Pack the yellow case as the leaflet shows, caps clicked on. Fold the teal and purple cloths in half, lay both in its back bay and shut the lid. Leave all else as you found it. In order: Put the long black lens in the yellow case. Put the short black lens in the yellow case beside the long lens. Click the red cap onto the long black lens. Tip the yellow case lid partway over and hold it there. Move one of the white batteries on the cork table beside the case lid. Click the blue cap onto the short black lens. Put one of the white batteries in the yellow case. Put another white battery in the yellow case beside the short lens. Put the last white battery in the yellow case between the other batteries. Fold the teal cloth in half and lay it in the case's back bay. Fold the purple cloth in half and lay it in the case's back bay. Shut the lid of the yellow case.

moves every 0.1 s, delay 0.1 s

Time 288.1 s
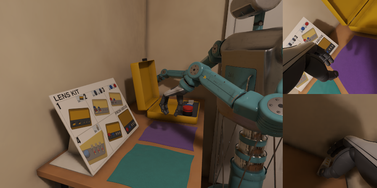C515 R511591627468594488418479553050t515515625i521579626m504579626e597543572 L530570432495600501583505445027t515474624i521433625m504432626e587546358

hold
hold
Rt500504500i500497500m500497500
Rt500509500i500491500m500491500
Rt500512500i500488500m500487500
R500500500t500503499i500498499m500499499
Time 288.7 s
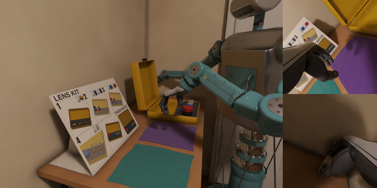C515 R511592627468594488418479553035t515522625i521572626m504571626e596544571 L530570432495600501583505445027t515474624i521433625m504432626e587546358

Rt501507498i500496499m500499499
Rt501513497i499493498m500498498
Rt501514497i499491498m500496499
Ri499491498m501496499
Rm501495499
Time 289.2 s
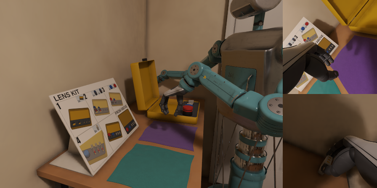C515 R511592627468594488418479553032t515524624i521571625m504571625e596544571 L530570432496600501583505445027t515474624i521433625m504432626e587546358

Ri500491498
Rm500496499
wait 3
R501500501
hold
hold
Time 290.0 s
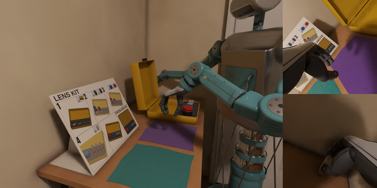C515 R511592627468594488418479553032t515524624i521571625m504571625e596544571 L530570432496600501583505445027t515474624i521433625m504432626e587546358

hold
R500490499
R501480497500499499500
R506473487501495499500
R512473475502491498500
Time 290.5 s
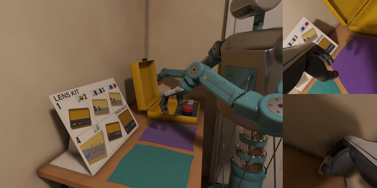C515 R511587626469594488417479552032t515524624i521571625m504571625e598543572 L529570432496600501583505445027t515474624i521433625m504432626e587546358

R517475465502488496500
R519476460502485495500
R520476457503484495500
R519477459503485496500
R516482467502487497500
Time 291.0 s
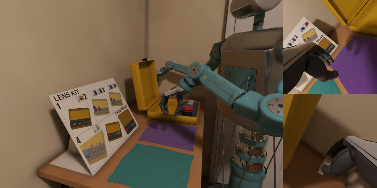C515 R522572605480597488405484527032t515524624i521571625m504571625e617544574 L530570432496600502583505445027t515474624i521433625m504432626e587545358

R511488476501490497500
R505494487
hold
hold
hold
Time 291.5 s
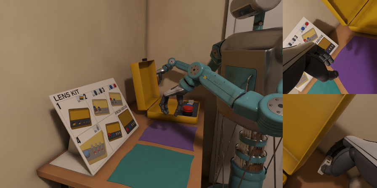C515 R525569598483598487403486519032t515524624i521571625m504571625e620544574 L530570432496600501583505445027t515474624i521433625m504432626e587546358

B500502498
B500509493
B500519485
R501498498 B499530477
B499539470
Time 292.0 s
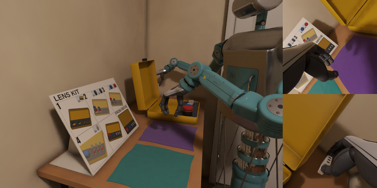C515 R531569597483598487403486522032t515524624i521571625m504571625e623544571 L530570430496600501581504442027t515474624i521433625m504432626e586546355

B500546464
B501552459
B501558455
B501562452
B501565449
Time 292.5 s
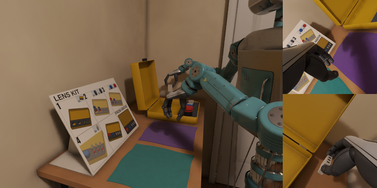C515 R561569582481598490409486539032t515524624i521571625m504571625e649544538 L531570418496600502570504429027t515474624i521433625m504432626e572545334

B501565448
B501565449
B501563451
B501559453
B501554457
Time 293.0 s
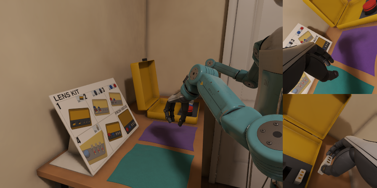C515 R591569560479598495418486556032t515524624i521571625m504571625e669544500 L529570405496600503555505416027t515474624i521433625m504432626e553545314

B501548462
B500541468
B500532474
B500523482
B500514489
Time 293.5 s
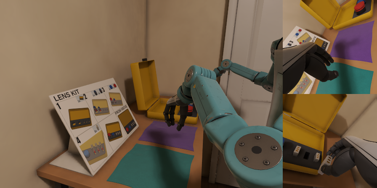C515 R605569545479598497425486564032t515524624i521571625m504571625e676544479 L527570398497600504545505411027t515474624i521433625m504432626e542545306

hold
hold
hold
hold
hold
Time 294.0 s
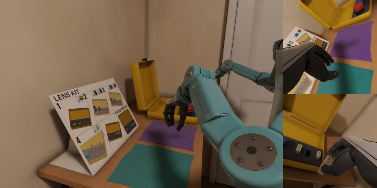C515 R607569544479598497426486565032t515524624i521571625m504571625e677544475 L527570397497600503544505410027t515474624i521433625m504432626e539546304

hold
hold
R493501498501497499500
R484502496501493498500
R474504495502489497500
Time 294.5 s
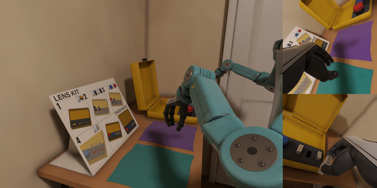C515 R604570543481598497422487561032t515524624i521571625m504571625e675543476 L527570397497600504544505410027t515474624i521433625m504432626e539546304

R466505494502486496500
R463505493502484495500
R463506492503484495500
R469509493503486496500
R476513495502489497500
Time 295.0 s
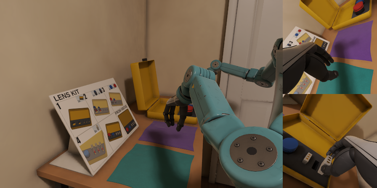C515 R586573539490599497408492537032t515524624i521571625m504571625e665537485 L527570397497600503544505410027t515474624i521433625m504432626e539545304

R486515498501494499500
R494516499500497500500
R498510499
hold
R500500500
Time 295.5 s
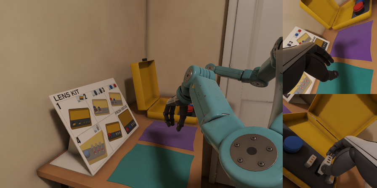C515 R582579538492600497405493531032t515524624i521571625m504571625e661538486 L527570397497600504544505410027t515474624i521433625m504432626e539546304

hold
hold
R500502500501501499500
R500504500501502498500
R499505499501503497500
R499505500502502498500
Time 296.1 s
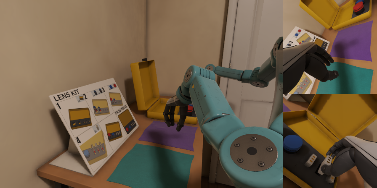C515 R582581538494600499406495534032t515524624i521571625m504571625e661539486 L527570397497600504544505410027t515474624i521433625m504432626e539546304

R499505500501501499500
R500505500t502513498i500492499m500495499
R498503499
R496502498
R498501499499500502500
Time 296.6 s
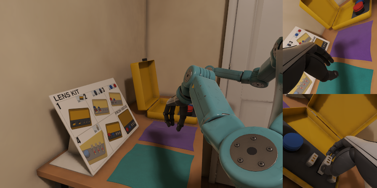C515 R581583538495600500406495535032t516524624i522571625m504570625e661539485 L527570397497600504544505410027t515474624i521433625m504432626e539546304

R502501501497500504500
R503501503496500506500
R503502503495500506500
R503502503495500506500
R503501503495500506500
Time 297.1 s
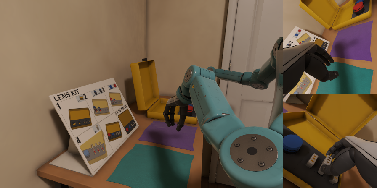C515 R582584539487599493407490535032t516524625i522571625m504570625e661541484 L527570397497600504544505410027t515474624i521433625m504432626e539546304

R503502502495500506500
R503502502496500506500
R503502503496500506500
R503503503496500505500
R503508502
